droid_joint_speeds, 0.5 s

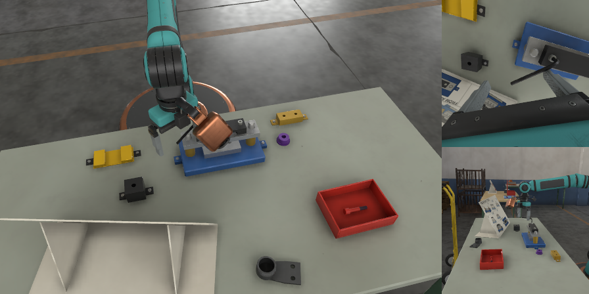R joints 13 3 96 0 81 -32, 671 -144 149, 0 0 -100, -31 95 0, 108. Base. Camera 1307 -265 810, -63 23 -74, 37 93 -3

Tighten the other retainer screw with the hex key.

[-0.07, -0.21, 0.23, -0.02, -0.01, 0.62, 0.02, 0.000, 0.000, 0.000]
